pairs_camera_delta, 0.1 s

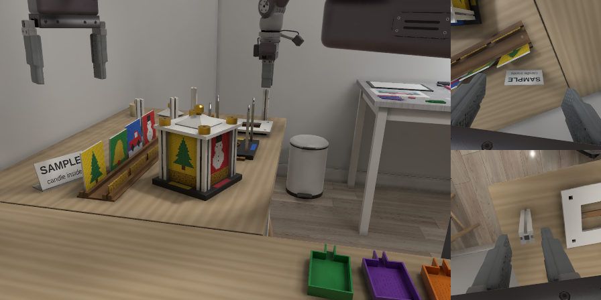R 130 -210 1249, -3 95 31, -21 30 -93, 38. L -258 -127 667, -3 95 32, -73 19 -65, 94. Base. Camera 314, 3 -95 -32

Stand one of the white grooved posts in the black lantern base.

R: position x=-1 y=+19 z=+6 rotation rx=+0.1 ry=-0.1 rz=+0.1 | L: position x=+0 y=+0 z=+0 rotation rx=+0.0 ry=+0.0 rz=+0.1
